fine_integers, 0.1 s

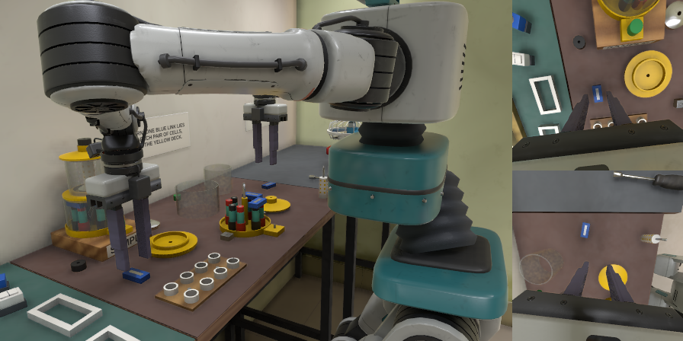R 436 -233 117, -1 0 -100, -99 15 1, 43. L 431 302 44, 0 0 -100, 2 -100 0, 43. Base. Camera -83 740 367, 48 -84 -25, -87 -49 -2
43629,-23338,11727,20456,-23817,-109,4272,43101,30239,4400,31381,341,35,4301,0,0,0

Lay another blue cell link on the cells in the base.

45603,-27816,9248,20113,-24153,-49,4272,43095,30242,4390,31388,343,30,4301,-1,9,-3
